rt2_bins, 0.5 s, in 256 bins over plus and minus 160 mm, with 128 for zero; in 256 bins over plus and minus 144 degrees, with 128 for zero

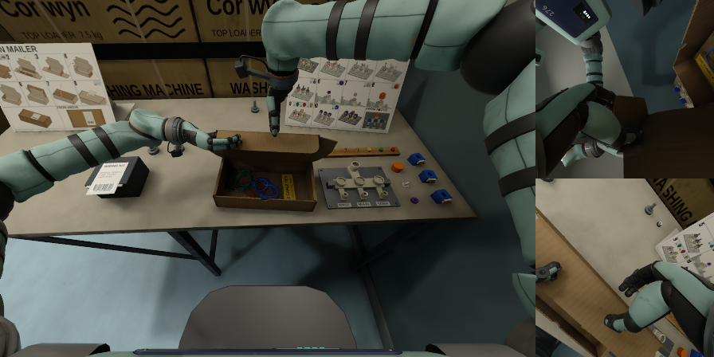R 500 -15 1095, -49 0 -87, 87 0 -49, 40, tips 12 13 104, 18 65 106, 4 66 105. L 488 89 1081, 48 -84 -25, 80 53 -27, 25, tips 18 -25 104, 16 -66 105, 3 -59 105. Base. Head 0 49. Camera 112 2 1413, 60 0 -80, 0 -100 0

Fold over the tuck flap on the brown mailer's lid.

0 127 128 119 128 122 128 173 128 129 128 128 126 128 128 125 128 128 128 133 122 139 131 148 128 134 128 128 129 128 128 126 128 128 128 128 128 128
